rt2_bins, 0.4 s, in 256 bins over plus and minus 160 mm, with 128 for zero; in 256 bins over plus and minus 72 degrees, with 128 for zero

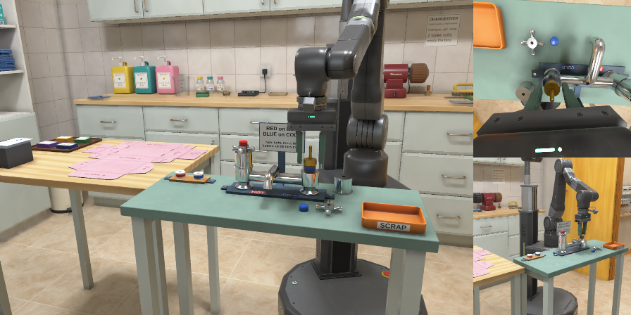R 375 -292 918, 0 0 -100, -27 -96 0, 40. Camera 1239 -562 1175, -96 10 -27, 11 99 -3

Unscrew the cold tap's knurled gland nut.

0 128 128 128 128 128 41 163
